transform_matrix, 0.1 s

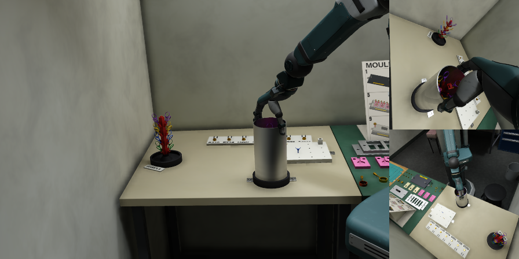R 575 -21 181, -1 -2 -100, 100 -4 -1, 93, tips 15 -6 124, 21 103 124, 3 101 126. Base. Camera -373 868 653, 79 -51 -34, -57 -82 -8
matrix: 0.041 0.999 -0.006 0.575 0.999 -0.041 -0.021 -0.021 -0.021 -0.005 -1.000 0.181; gripper: 0.093; thumb: 0.015 -0.006 0.124; index: 0.021 0.103 0.124; middle: 0.003 0.101 0.126
base: 0.000 0.000 0.000

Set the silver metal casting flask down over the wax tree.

matrix: 0.042 0.999 -0.009 0.574 0.999 -0.042 -0.023 -0.021 -0.023 -0.008 -1.000 0.172; gripper: 0.079; thumb: 0.017 0.040 0.122; index: 0.019 0.074 0.126; middle: 0.004 0.083 0.125
